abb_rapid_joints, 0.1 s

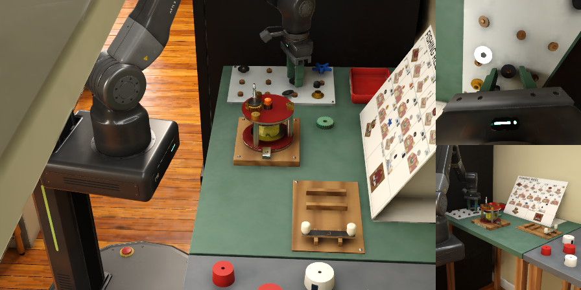R joints -50 46 84 0 51 18, 440 361 20, -1 0 -100, -53 85 0, 48. Torso joints 464. Base. Camera 729 -1367 1041, -24 78 -58, 96 26 -4
MoveAbsJ [-50.5,45.9,83.5,0.3,50.9,18.2], vmax, fine, tool0;
g_MoveTo 47.6;
Set_torso [463.8];
Set_base [0.0,0.0,0.0];

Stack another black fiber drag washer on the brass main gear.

MoveAbsJ [-50.7,45.9,83.6,-0.3,50.8,18.8], vmax, fine, tool0;
g_MoveTo 7.7;
Set_base [0.1,0.1,0.0];
